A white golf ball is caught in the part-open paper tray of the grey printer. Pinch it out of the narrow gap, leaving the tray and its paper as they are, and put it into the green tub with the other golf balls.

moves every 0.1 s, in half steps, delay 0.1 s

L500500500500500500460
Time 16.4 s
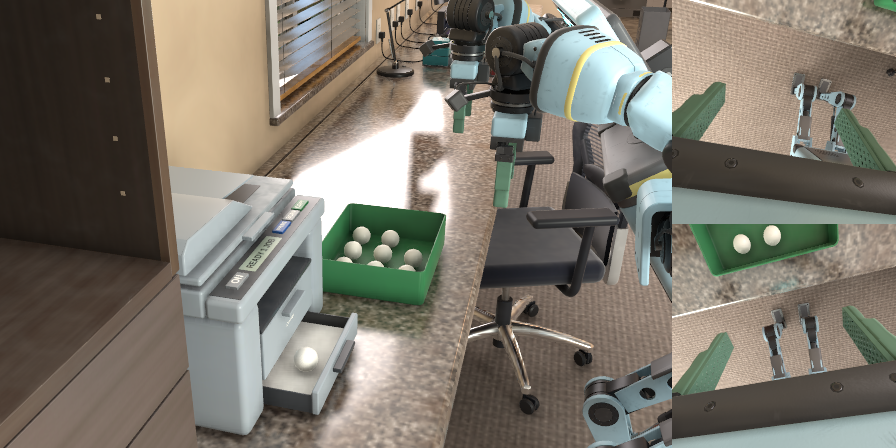C525 R564612608500600500527500596110e618580659 L567608514500600500527500596110e616570456

L501508496500500502500
L502522490501500504500
L502544478503500509500
L502566466505500517500
L499582459508500526500
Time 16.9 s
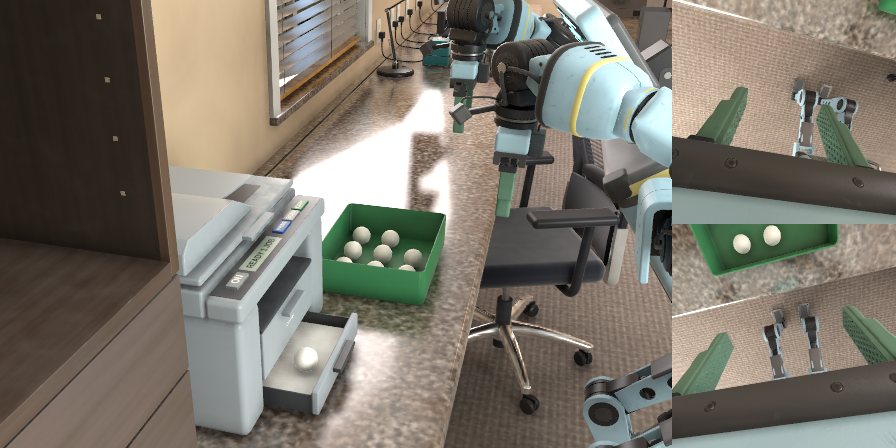C525 R564612608500600500527500596110e618580659 L567615510495600502527500596070e617574452

L493590456509502530500
L488584461507502530500
L485574469507500528500
L482564473506500525500
L478560476505502521500
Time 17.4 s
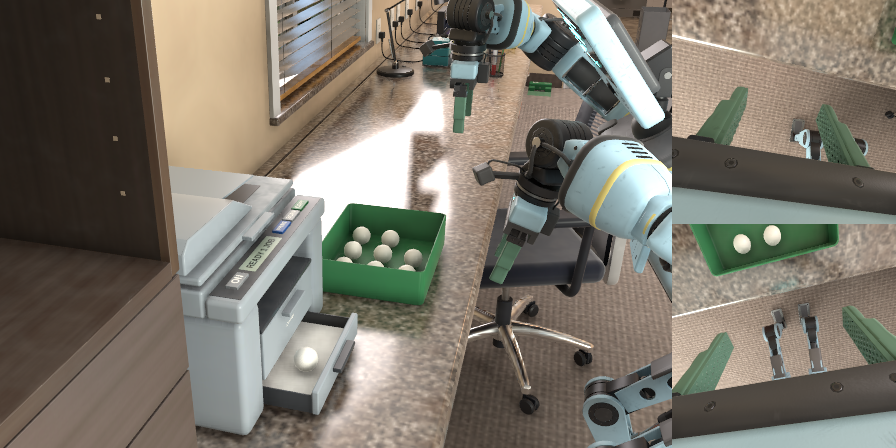C525 R564612608500600500527500596110e618580659 L564637500469595509527500596070e620603432

L471558479505502519500
L467558480505500517500e476662512
L453562480502498511500e496608513
L437564479499498506500e502562511
L431554488e495522507
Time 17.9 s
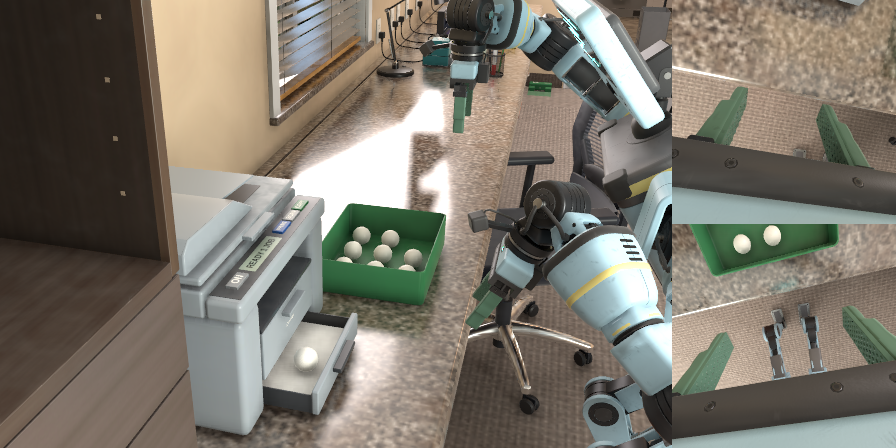C525 R564611608500600500527500596110e618580659 L554653494456589513528499596070e614644431

L436536497
L439522502e484456497
L439518502e470490511
L436512505e450540532
L433508513e440554544
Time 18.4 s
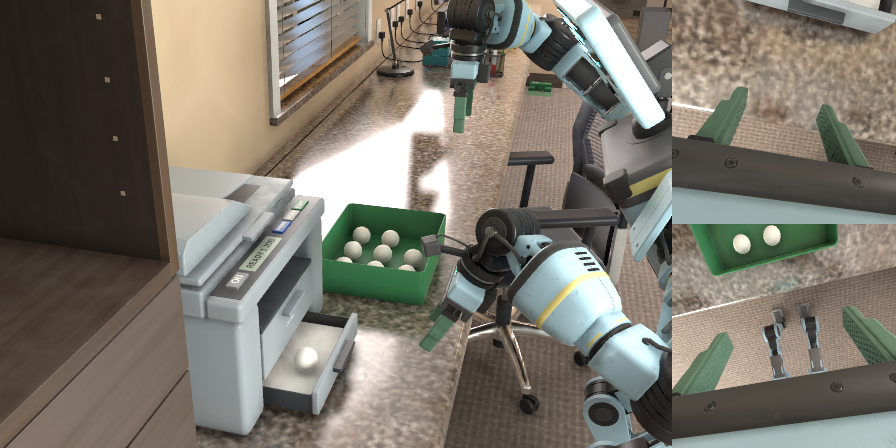C525 R564611608500600500527500596110e618580659 L537662494455588512527500596070e610643433

L430506517e442536545
L417504520
L404504528
L399508533
L401512534
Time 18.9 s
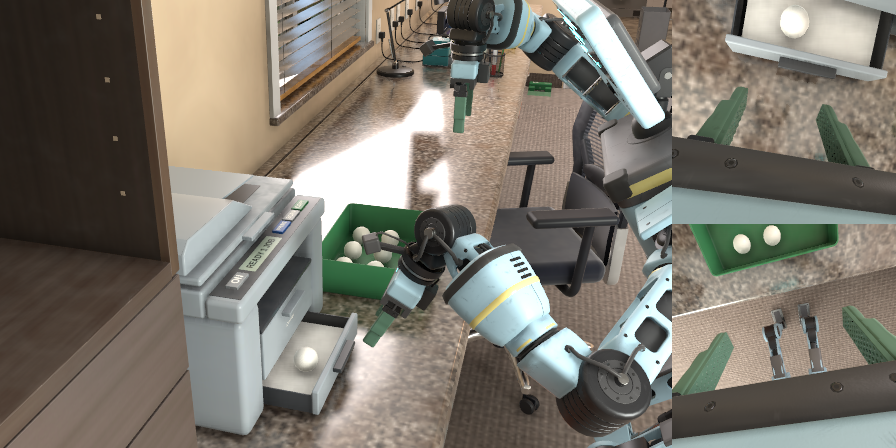C525 R564612608500600500527500596110e618580659 L515664500456589513528500596070e591654448

L409522531
L423532525
L449536516
L473530505
L490518500
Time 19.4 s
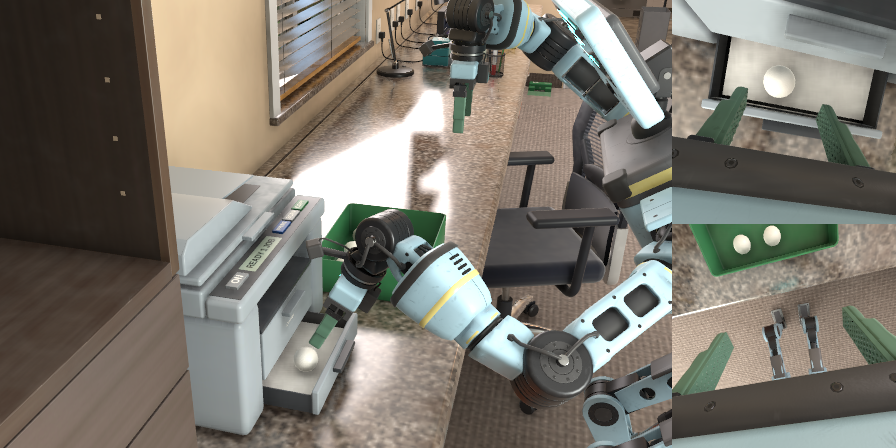C525 R564612608500600500527500596110e618580659 L495671507456589513528500596070e579657464

hold
hold
hold
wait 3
L500500498
hold
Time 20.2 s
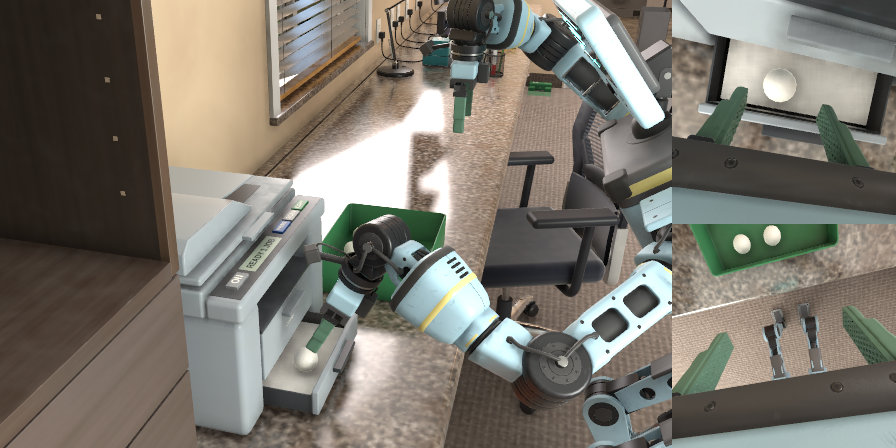C525 R564612608500600500527500596110e618580659 L495672507455588513527500596070e579658465

hold
hold
L496510499
L488522500
L478540500
L473550502
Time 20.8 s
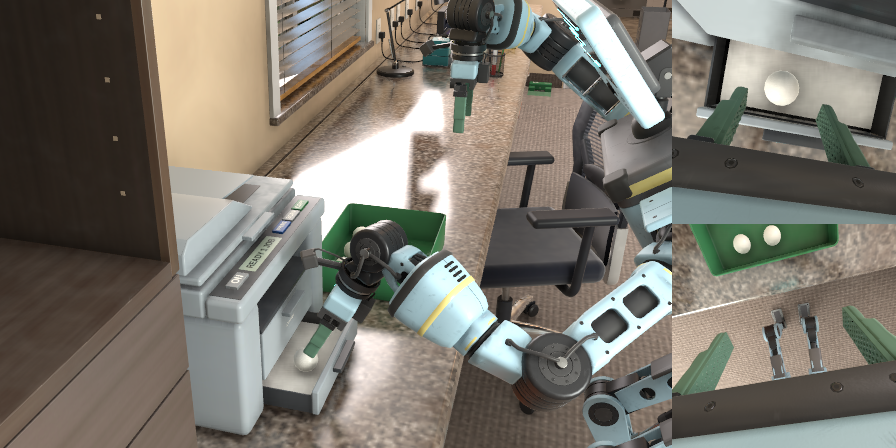C525 R564611608500600500527500596110e618580659 L493675507455588513527500596070e579659465

L475548506500500502500
L479538505
L485528504
L489522502
hold
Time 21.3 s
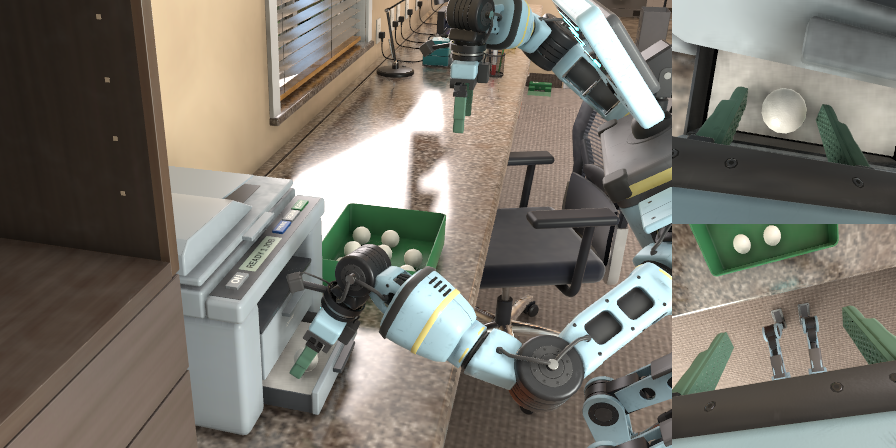C525 R564612608500600500527500596110e618580659 L487686508455588513527500596070e578662469

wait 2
L500500500
hold
L500500502
L500500502
hold
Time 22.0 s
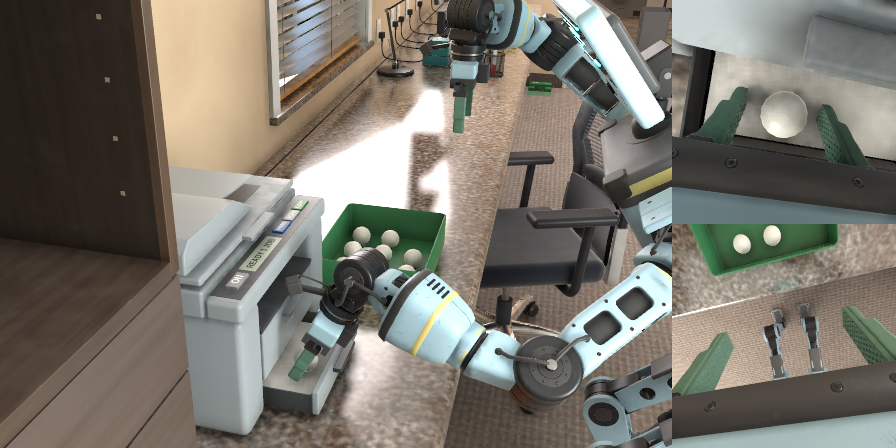C525 R564612608500600500527500596110e618580659 L487687508454588512527500596070e578663470

hold
L500500500502500500460
hold
L500500500500500500500
hold
hold
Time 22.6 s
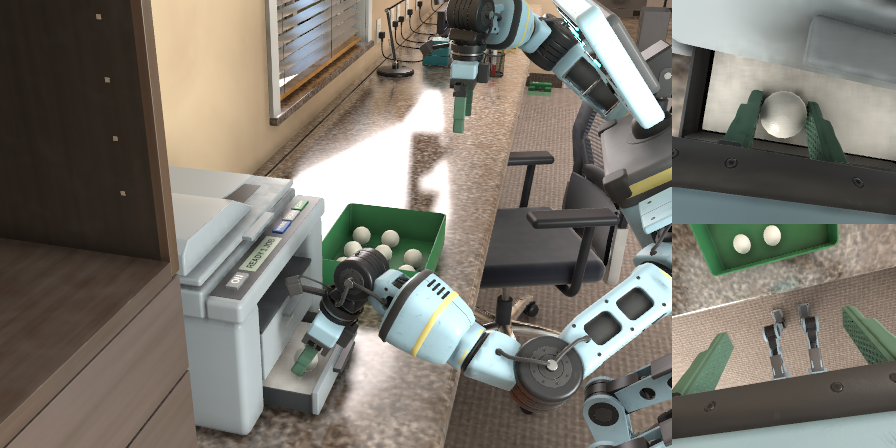C525 R564612608500600500527500596110e618580659 L487687508454588513527500596041e578663469

hold
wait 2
L502486502
L504470503
L515458505
L533452512500496498500
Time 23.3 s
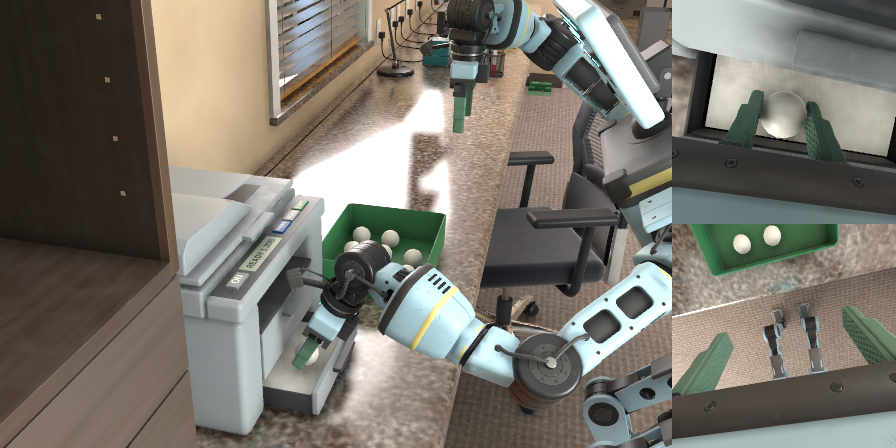C525 R564612608500600500527500596110e618580659 L487683508454588513527500596041e578662470

L553448521503486494500
L566450531505476493500e499490496
L568460540506468491500
L563468545506466489500
L555478548508466487500e482488521
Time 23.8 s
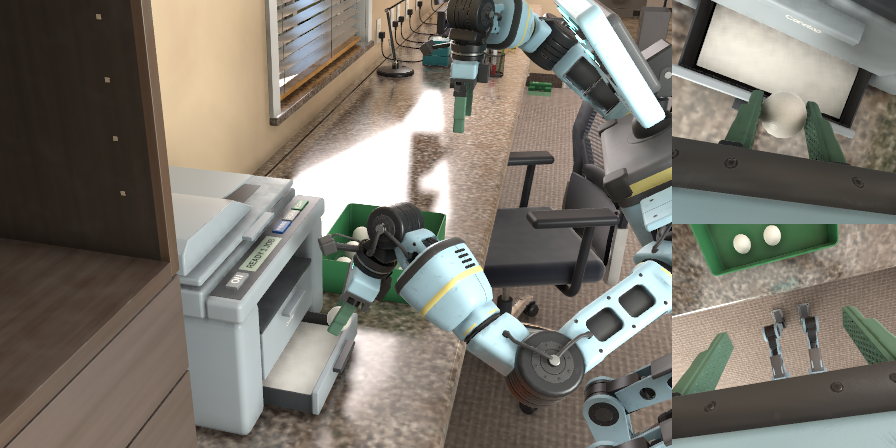C525 R564611608500600500527500596110e618580659 L501671515456590508511496599041e578660468

L547482549508466487500e479474515
L540484551508466489500e477468518
L535488555508466489500e476466524
L529490556508466487500e475464530
L525492555506466487500e476466534
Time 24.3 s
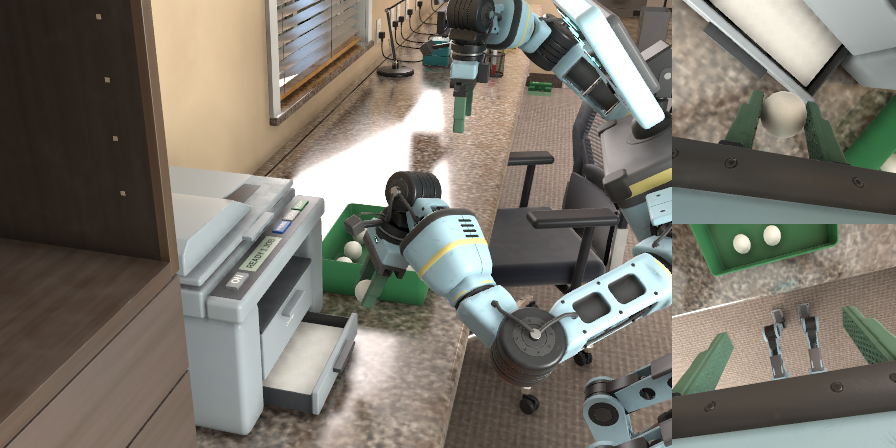C525 R564611608500600500527500596110e618580659 L514666530465594501475490596041e572654474

L519492556506466489500e475464538
L515494555508466491500e478464537
L511496557508466489500e479464539
L508496558508466489500e481462541
L504496560508466489500e482460544
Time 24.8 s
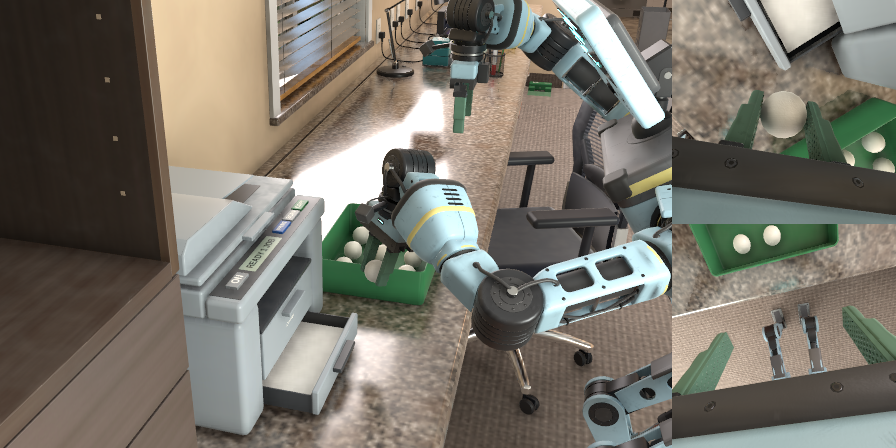C525 R564612608500600500527500596110e618580659 L518664545476597497445488582041e566644484

L502498559508466489500e484460548
L497498562508466489500e485460554
L495500564508466491500e489462553
L491502565508466491500e492468558
L487502567508466491500e494478568
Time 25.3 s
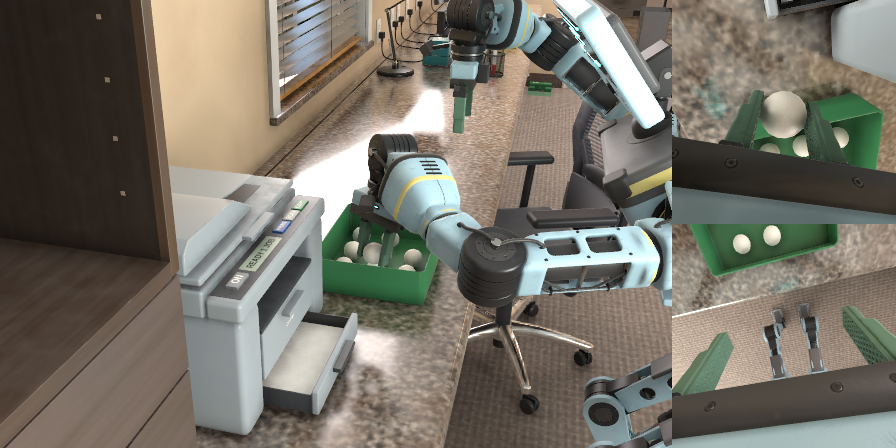C525 R564612608500600500527500596110e618580659 L518664562486599497420490559041e562633498

L484504572506466491500
L479508578506468491500
L477510577508472491500
L473512573507474493500
L478512559505482497500
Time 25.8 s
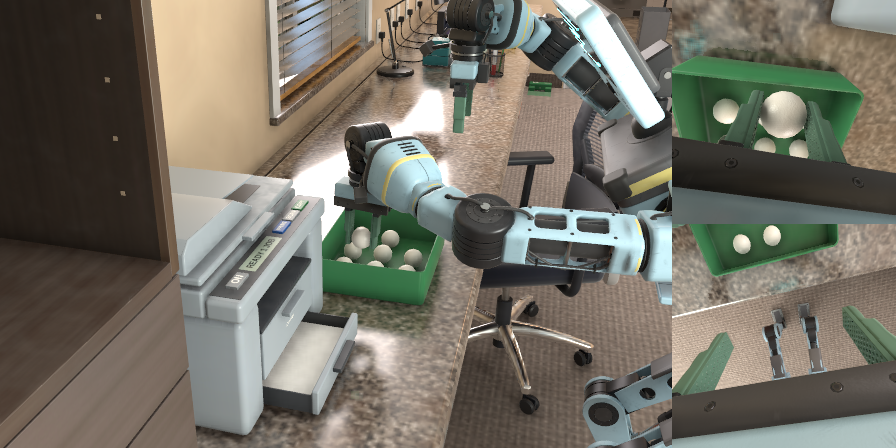C525 R564612608500600500527500596110e618580659 L513666582497600501406497533041e562629521

L482512544
L490508523
L497504508500500502500
hold
hold
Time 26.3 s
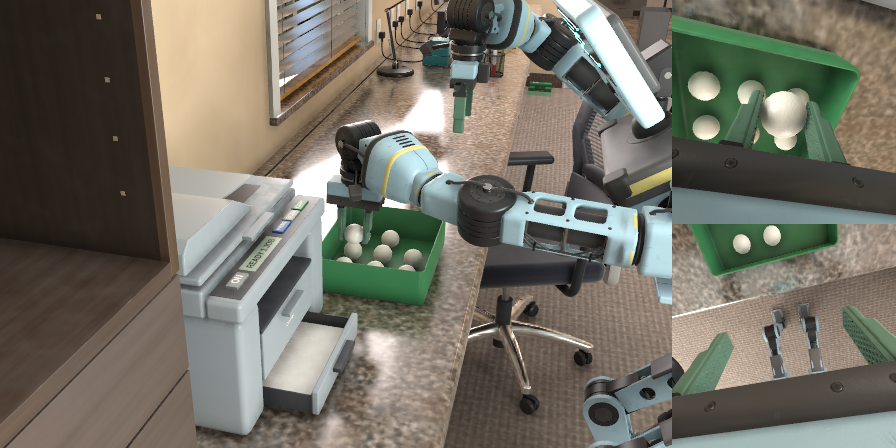C525 R564612608500600500527500596110e618580659 L510668590497600502404497527041e566627536

L498516498500500498500
L499536496498500498500
L499564492497500495500
L501584492497500495500
L501586494
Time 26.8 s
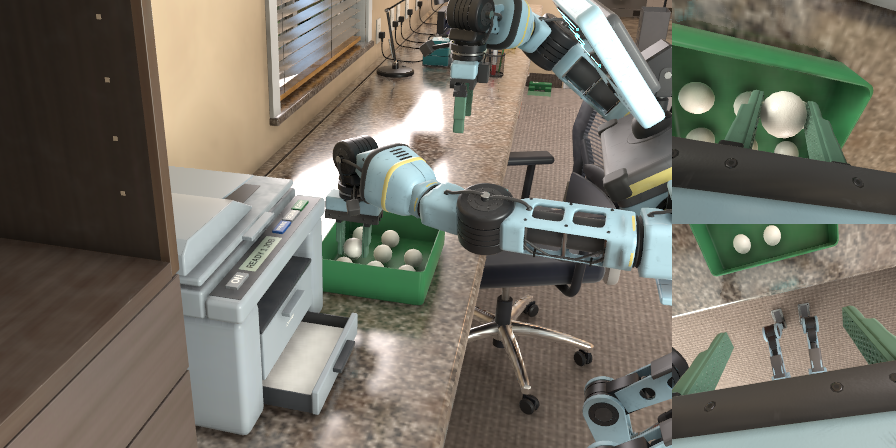C525 R564612608500600500527500596110e618580659 L510678588499600500404499527041e566631536

L500570498
L500548500
L500530500
L500514500
hold
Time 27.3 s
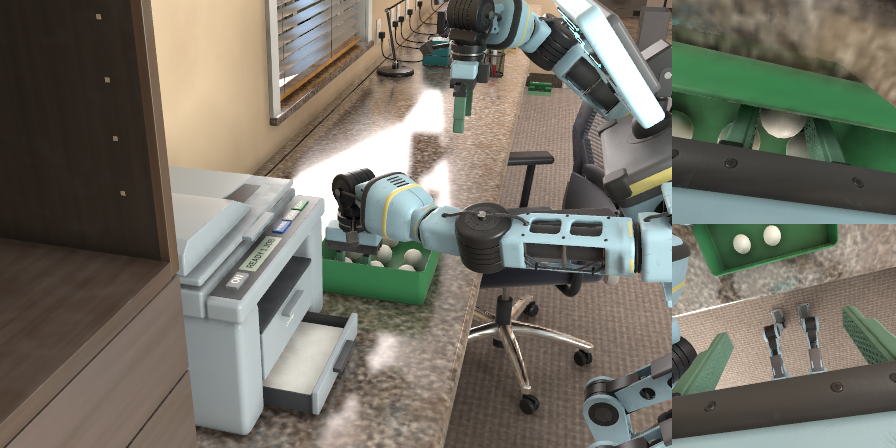C525 R564612608500600500527500596110e618580659 L510693588500600500404500527041e567640536

hold
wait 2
L500500500500500498519
hold
L502498500500500500500
hold
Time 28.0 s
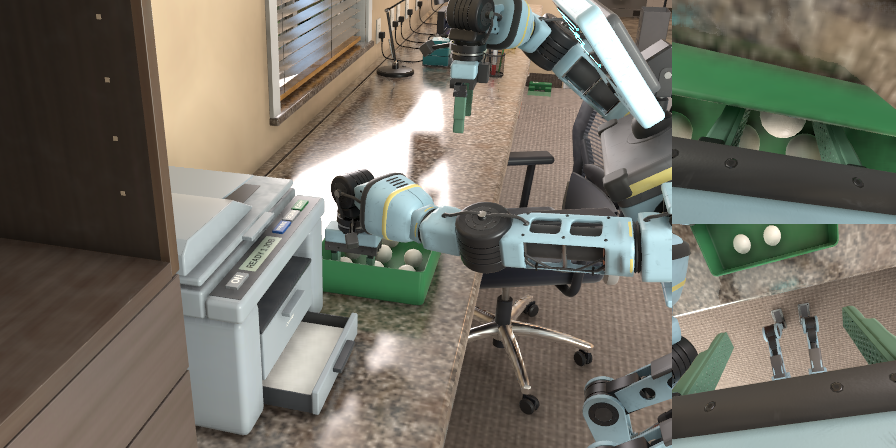C525 R564612608500600500527500596110e618580659 L510693588501600500404501527060e567640537

L500494500
L498480500
L498456500e496472497
L500432500e494458497
L500414500
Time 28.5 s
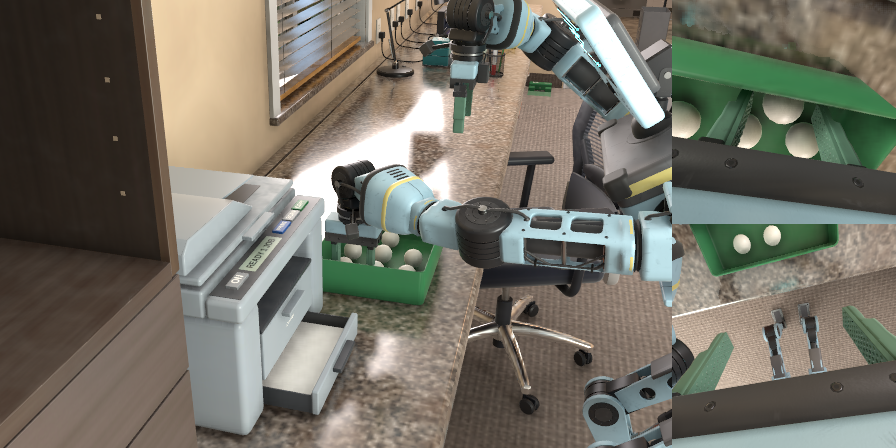C525 R564612608500600500527500596110e618580659 L510686588500600500404500527060e566637536

L500404500
L500402500
L500406500
L500422500
L500448500
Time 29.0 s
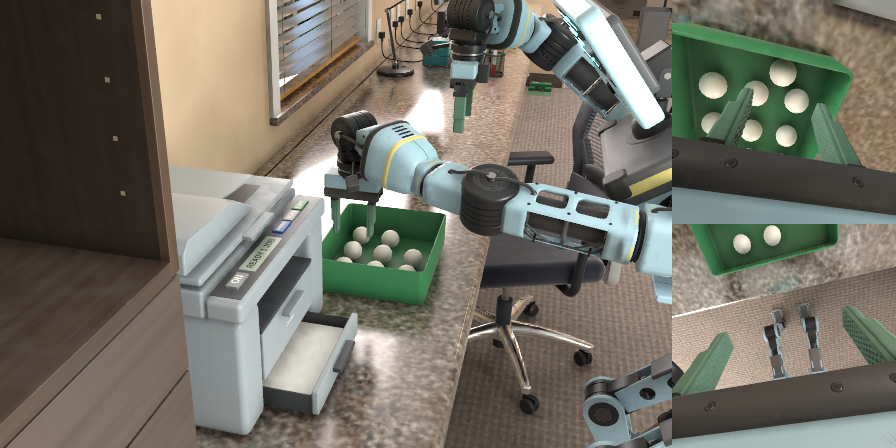C525 R564611608500600500527500596110e618580659 L510661588500600500404500527060e567623539

L500470500
hold
hold
hold
hold
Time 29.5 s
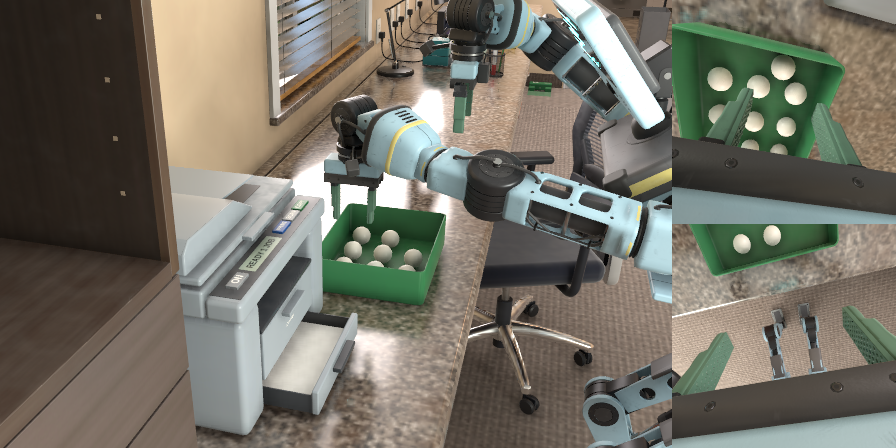C525 R564612608500600500527500596110e618580659 L510656588500600500404500527060e569618542

hold
hold
hold
hold
hold
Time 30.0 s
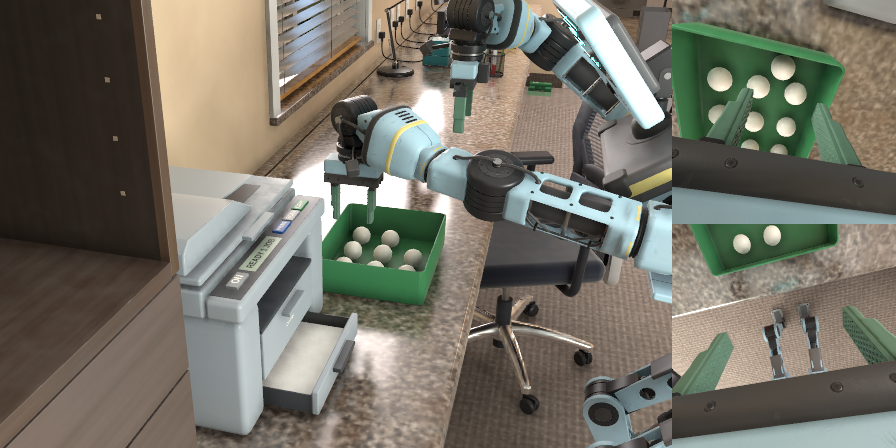C525 R564612608500600500527500596110e618580659 L510656588500600500404500527060e569618542

done
